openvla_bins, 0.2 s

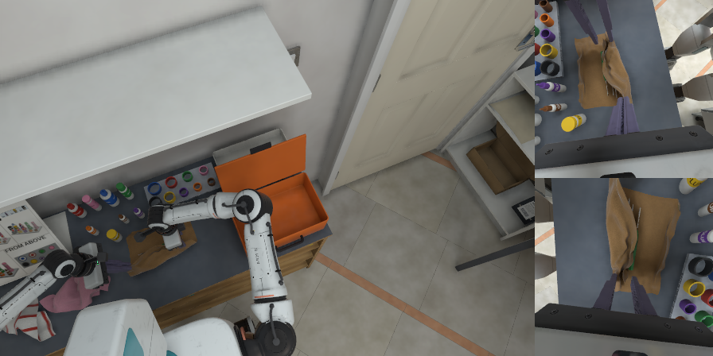R -310 219 1250, 1 41 91, -36 -85 38, 33. L -475 300 1182, 33 26 91, 36 85 -38, 2. Base. Camera 1281, -1 -40 -91

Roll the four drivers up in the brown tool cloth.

128 132 137 128 128 128 54 128 128 128 128 128 128 6 128 128 128
